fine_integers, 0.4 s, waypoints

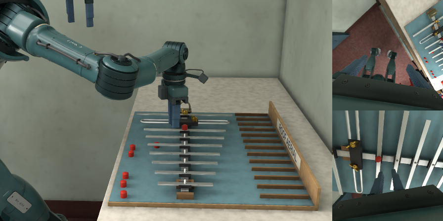R 434 -384 77, 0 0 -100, -38 -93 0, 23. L 352 -10 337, 0 0 -100, 0 -100 0, 110. Base. Camera -374 -1314 564, 60 72 -34, 77 -64 0
43424,-38401,7707,30824,-6007,-19,2261,35206,-979,33661,31408,4,-10,11000,0,0,0

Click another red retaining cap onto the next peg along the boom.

40434,-38401,7591,31279,3222,-62,2261,35212,-987,33658,31408,6,-8,11000,9,-9,1
